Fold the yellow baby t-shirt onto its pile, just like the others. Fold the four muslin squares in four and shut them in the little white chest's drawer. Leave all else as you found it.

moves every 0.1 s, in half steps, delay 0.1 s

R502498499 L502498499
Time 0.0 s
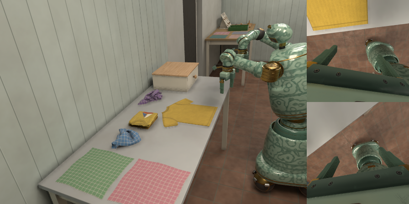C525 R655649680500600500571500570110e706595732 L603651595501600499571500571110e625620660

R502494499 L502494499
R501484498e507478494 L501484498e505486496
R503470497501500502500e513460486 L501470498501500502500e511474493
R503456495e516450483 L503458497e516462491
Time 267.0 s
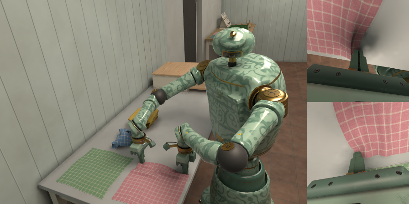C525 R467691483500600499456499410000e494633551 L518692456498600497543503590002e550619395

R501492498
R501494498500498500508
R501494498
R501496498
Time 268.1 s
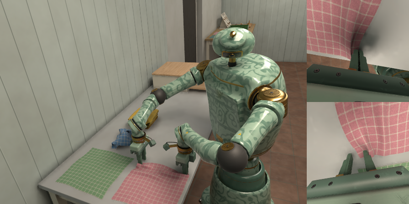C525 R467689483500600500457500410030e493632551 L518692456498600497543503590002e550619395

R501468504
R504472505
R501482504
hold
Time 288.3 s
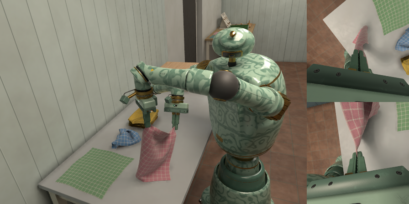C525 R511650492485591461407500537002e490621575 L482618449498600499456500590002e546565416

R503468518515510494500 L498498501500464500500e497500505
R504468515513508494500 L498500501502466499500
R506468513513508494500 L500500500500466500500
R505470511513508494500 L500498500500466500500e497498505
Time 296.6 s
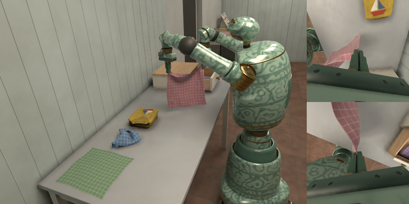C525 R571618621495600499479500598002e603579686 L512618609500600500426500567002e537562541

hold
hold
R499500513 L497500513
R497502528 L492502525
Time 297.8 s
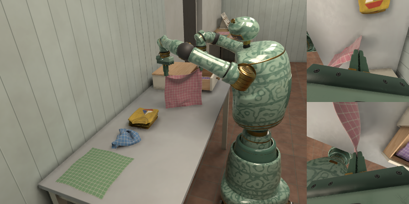C525 R570628630501600500479500598002e605588691 L508628617500600500427500568002e534572548

R510544462 L510542460
R511540458 L509540458
R512536453 L512536453
R514536451 L514534451
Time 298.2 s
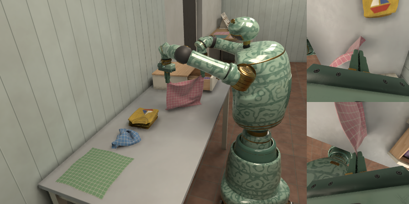C525 R572637622503600501479500598002e598593686 L510638609499600500427499568002e530573538

R512534453 L512532451
R512534453 L512534453
R513532455e473524470 L513532455
R513530455e473528468 L511530456
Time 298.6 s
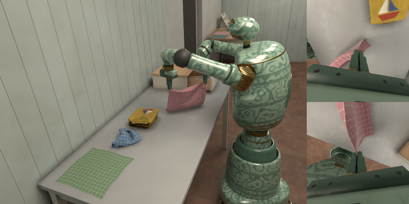C525 R574646611503600501479499598002e592597680 L513646598499600500427499568002e528575529

R509530458 L509530458
R508532462 L510532462
R508530469 L508532469
R509530473 L507530473
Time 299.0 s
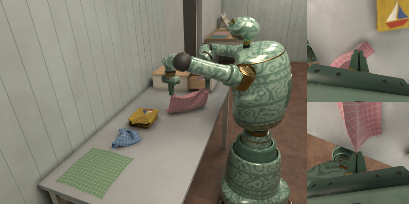C525 R576653603503600501479499598002e587602673 L514653590500600500426499568002e527578521

R506528478 L506528476
R505526480 L507524479
R505516488 L505516488
hold
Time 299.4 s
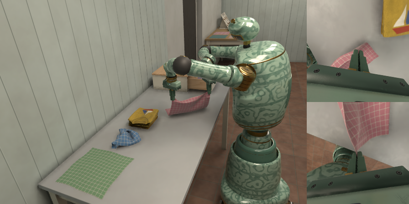C525 R577658599503600501479499598002e585605670 L515658586500600500427500568002e526580518

hold
hold
hold
hold
hold
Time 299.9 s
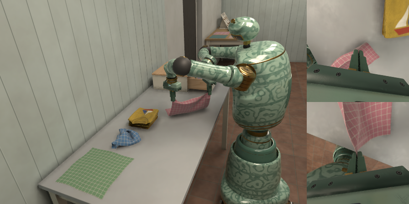C525 R577658599503600501479500598002e585605670 L515658586500600500426500568002e526580518

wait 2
R498480509 L498480509
R495460520 L497460519
R493446529499500498500e515468525 L495444528500502500500
R492444533 L493440535
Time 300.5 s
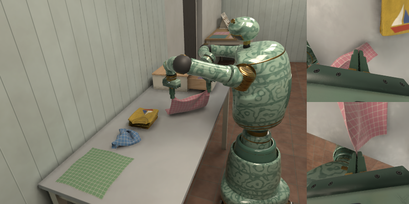C525 R576650603504600500479500598002e587600673 L514649590500600500427500568002e527577521

R490440540 L490438540499500498500
R490436546 L490436546
R490436555 L490436555
R487438559 L489438559
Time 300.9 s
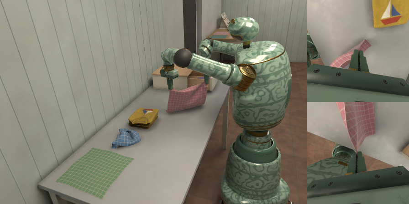C525 R573636614504600500479501598002e593591680 L512636601501600500427501568002e530572530

R486442562e539472537 L488442561
R486448562501502502500 L486448562
R485454560500502506500 L485454560
R487460558500500508500 L489460557
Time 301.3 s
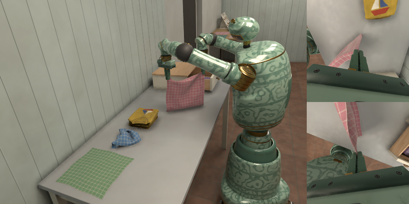C525 R571627625502600500479501598002e602586688 L509627612501600500427501568002e534569544

R489466551500500508500 L489466553
R491472544500500506500 L489472544
R495484526499500504500 L495484526
hold
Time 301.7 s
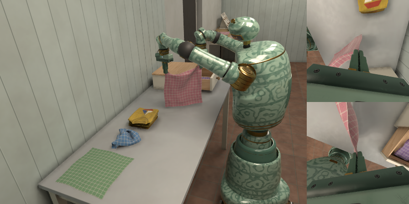C525 R569621634498600499479501598002e609585693 L508621621501600500427501568002e538571555

hold
hold
L500498500
hold
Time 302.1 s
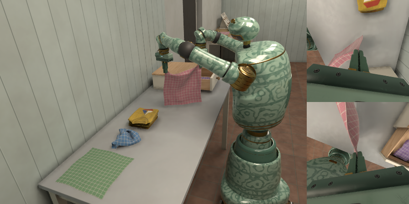C525 R569621634497600499479500598002e609585693 L508621621501600500427500568002e538571555

hold
hold
hold
hold
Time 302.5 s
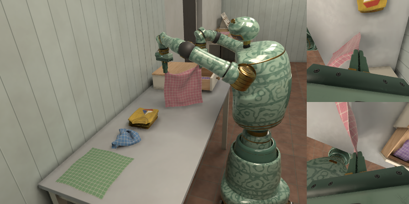C525 R569621634497600499479500598002e609585693 L508621621501600500427500568002e538571555

hold
hold
hold
hold
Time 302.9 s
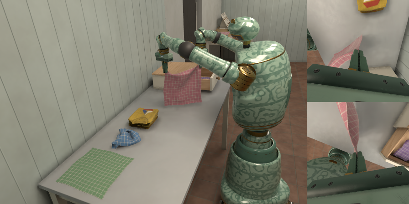C525 R569621634497600499479500598002e609585693 L508621621501600500427500568002e538571555

hold
hold
hold
hold
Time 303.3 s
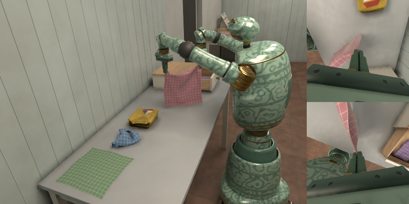C525 R569621634497600499479500598002e609585693 L508621621501600500427500568002e538571555

hold
hold
hold
hold
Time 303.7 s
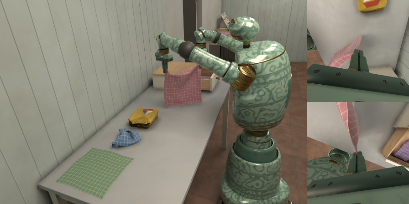C525 R569621634497600499479500598002e609585693 L508621621501600500427500568002e538571555

hold
hold
hold
hold
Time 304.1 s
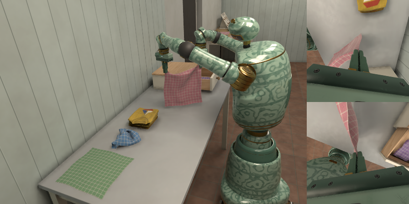C525 R569621634497600499479500598002e609585693 L508621621501600500427500568002e538571555

hold
hold
hold
hold
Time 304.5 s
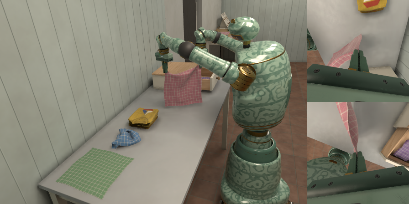C525 R569621634497600499479500598002e609585693 L508621621501600500427500568002e538571555

hold
hold
hold
R504506491501500498500 L504506491
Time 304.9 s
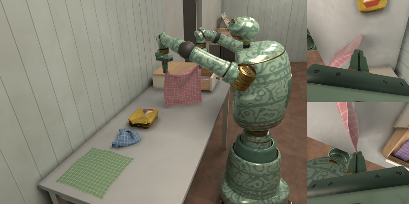C525 R569621634497600499479500598002e609585693 L508621621501600500427500568002e538571555

R507514479502500493500 L507514479
R509516471502500491500 L509518471501500502500
R510516468502500493500 L508518467
R511516466 L509516464
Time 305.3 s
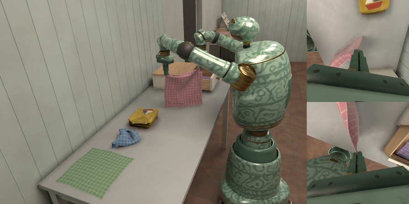C525 R570625628503600501479500598002e605584690 L509625615500600500427500568002e535570548

R510516462e473510478 L510514462
R511516458499500498500 L511516458
R513516455 L513516455
R512518453 L512518453
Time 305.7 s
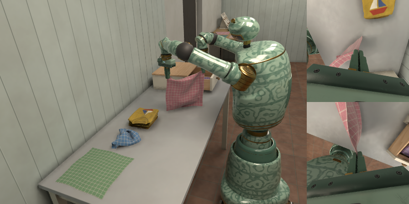C525 R572629619503600501479500598002e599585685 L511629606499600500427499568002e533568538

R512518451 L512518451
R512520453 L512518451
R512522453 L512520451
R512522453 L512522453
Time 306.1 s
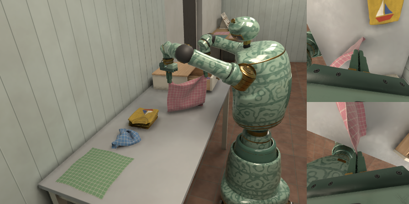C525 R574633609503600501479500598002e593586679 L513633596499600500427499568002e531569527

R511524456 L511524456
R511526458499500498500e473522468 L509526458
R510528462 L510528462
R507532471 L509532471
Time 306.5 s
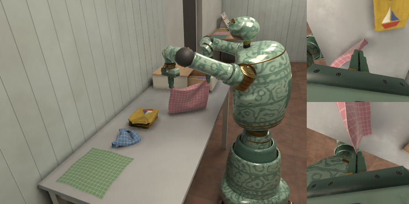C525 R576639602504600501479500598002e588590672 L515639588500600500427499568002e530571519

R505536480 L507536479
R505538488 L503538489
R502536493 L502536493
R501532498 L501532498
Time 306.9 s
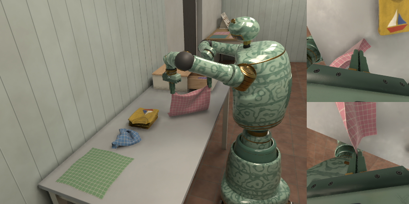C525 R577647599504600501479500598002e585595669 L515647585500600500427500568002e529575516

R502528499 L501528498
R502518499 L502516499
L502506499
hold
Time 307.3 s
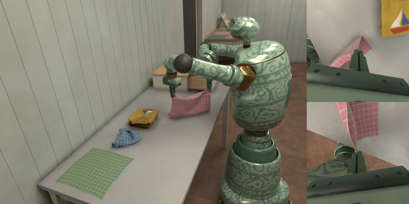C525 R577651598504600501479500598002e585598669 L515651585500600500427500568002e528577516

hold
hold
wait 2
R500510500498502499500 L500510500
R500522500493502498500e503538512 L499522502
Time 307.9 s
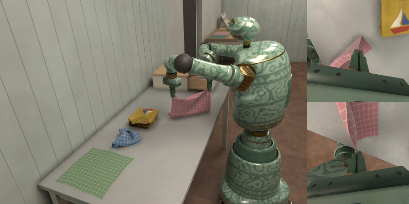C525 R577652598505600500479501598002e585599670 L515652585500600500427500568002e528577516

R497530505491500498500e507550517 L497530505
R496532507490500501500e512552522 L497532505
R496534509487502499500 L496534507498500499500
R495536512482502496500 L495534512
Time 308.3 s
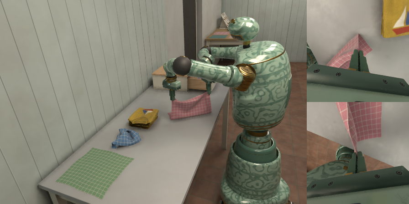C525 R576659600506599491480510597002e588610674 L514659587500600499427501568002e526581519

R493534519480500495500 L493534521496500499500
R492532523481500497500 L492534525494500500500
R493532527481500497500 L493532527494500500500
R491534527481500497500 L491532527496498499500
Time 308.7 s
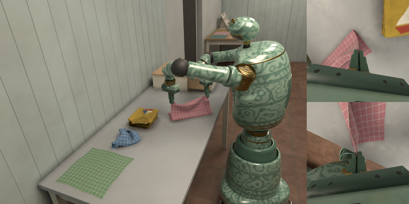C525 R574666604509597479480523595002e596623683 L513666591501600495427504568002e525585527

R489532530482500496500 L489532530496496499500
R490530532482500496500 L490530532494496500500
R492530531482500496500e549548522 L492528533494496500500
R493530529484502496500 L492530533496494499500
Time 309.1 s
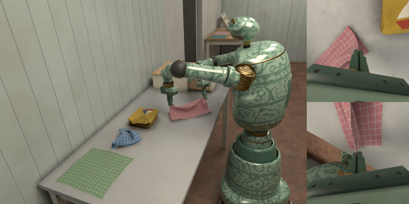C525 R572673612512593464481537591002e607633688 L510673599502599490424508565002e525590538

R495530526487502497500 L491530529496494501500
R494530522487500497500 L492530525496496501500
R496530522489500499500 L496528524498496501500
R497528519489500499500 L498526521498496501500
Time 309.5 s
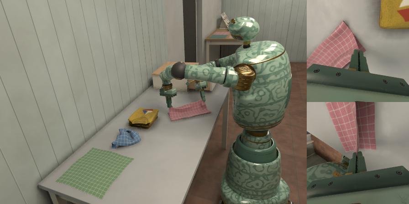C525 R571680617513589456482546587002e614640691 L509680604503599488422510562002e526596546

R498524515491500498500 L496524518498498501500
R497522511493500498500 L498522515498498501500
R498512507496500499500 L500514508
L501504504
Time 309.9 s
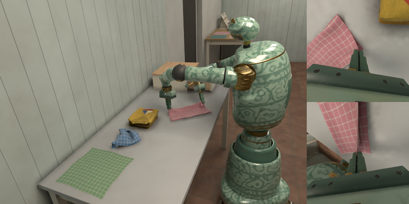C525 R570684619514587452482550585002e618643691 L509684607503599486421511561002e527600551

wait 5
L500498500
hold
L500498500
hold
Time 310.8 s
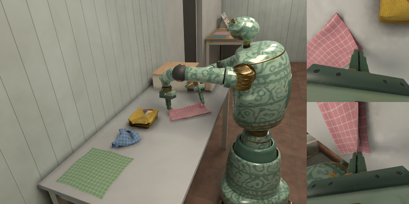C525 R570684619514587452482550585002e618643691 L508683607503599487421510561002e527600551

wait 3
Re493474512
R502500499e487454520
Re486446518
Re487452514
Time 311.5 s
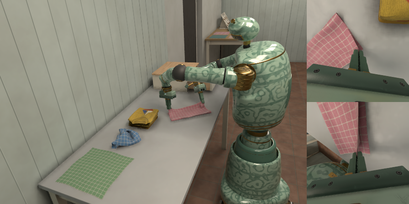C525 R570684619514587452482550585002e616635694 L508684607503599487421510561002e527600551

hold
hold
hold
hold
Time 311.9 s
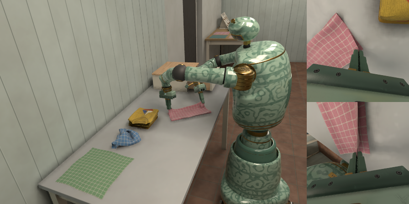C525 R570684619514587452483550585002e615632695 L508684607503599487421510561002e527600551

R500506500 L498508501500498500500
R500516500498500501500 L496520501498496501500
R501520502 L497526503498496501500
R499518502498500501518 L497522503500496500518
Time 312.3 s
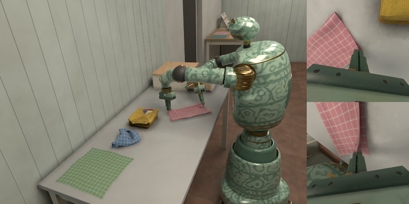C525 R570686619514586452482550585002e616634695 L508687607503599486420511559002e528603553

R500510500 L499512502
hold
L502498499
R501500502502500501500
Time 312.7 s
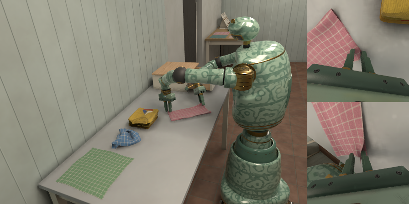C525 R570688619514586451482551584020e616635694 L508689608503599486419511558020e528604553

R498500509509500502500 L499498502502500501500
R498498515516500504500 L494496510505500503500
R497496519520500505500 L492494515507502502500
R498494523524500506500 L492490517509504502500
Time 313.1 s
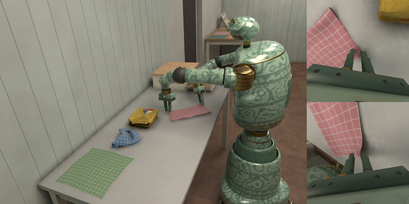C525 R570688622512591460481542589020e615632695 L506688609502599489420508559020e528604553

R497486526526500505500 L492484517511506501500
R497478526527500507500 L494476516511510501500
R498466521526500505500 L498464515511516501500
R498458515524500504503 L503456512509522502503
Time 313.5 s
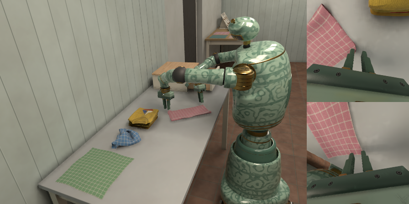C525 R569683628508597478480524595020e611624695 L505683613501600496424503565020e527602551

R498454509520498505500 L505452505507526502500
R500454506518498504500 L506454500504528501500
R501458502515500502500 L506458498502528499500e499474488
R499462496513500503500 L507462496500530500500
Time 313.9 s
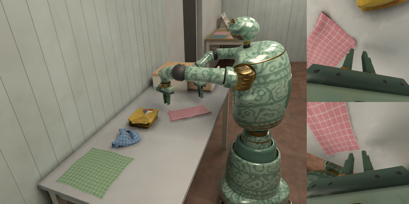C525 R568674629505599491479510597023e606614694 L506674614500600500438500579023e526597548

R500468494511500503500 L509468494500528500500
R500472492511500501503 L510472491500526500503
R500476492509500502500 L510476491499522498500
R500482492507500502500 L508480492499518498500
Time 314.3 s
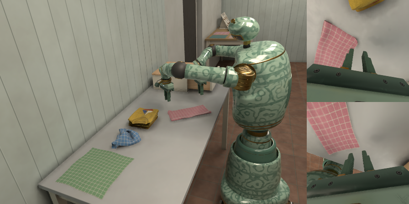C525 R568667627503600499479502598026e602607691 L508668612500600500456500590026e526594545

R500490494504500501500 L505488495500512500500
hold
hold
hold
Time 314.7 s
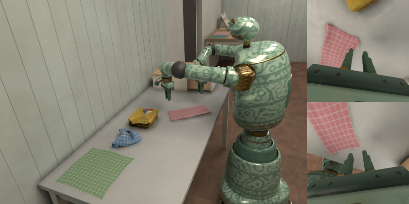C525 R568667627503600500479500598026e601606690 L508667611500600500460500591026e526593544

R502498499
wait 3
R501498502500492500500 L510498491500508500500
R501498504499484502500 L519496480500518500500
R503498503499478502500 L524494473501522502500
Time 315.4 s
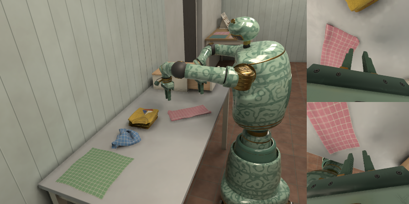C525 R568667627503600500474501596026e601606691 L510667610500600500465500594026e525592541

R503500503499478502500 L526494472501524502500
R503500503499476502500 L528496472499528502500
R503500503499474504500 L530496471498530501500
R503498503499472504500 L533496470500530500500
